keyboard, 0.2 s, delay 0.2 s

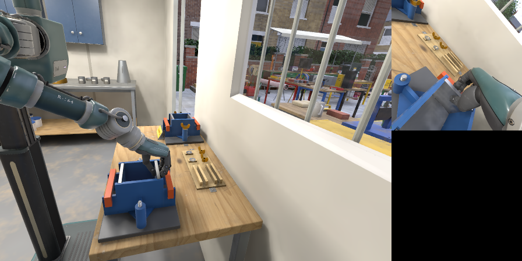R -102 370 532, 10 100 0, 86 -9 50, 4, tips 16 33 124, 22 54 126, 6 50 125, -13 47 121, -26 48 109. Base. Camera 478, 2 38 93, 100 -6 0

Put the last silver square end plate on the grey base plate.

> r18 z6 thumb 0 -2 0 index 0 1 0 middle 0 1 0 ring 0 3 0 little 1 3 0
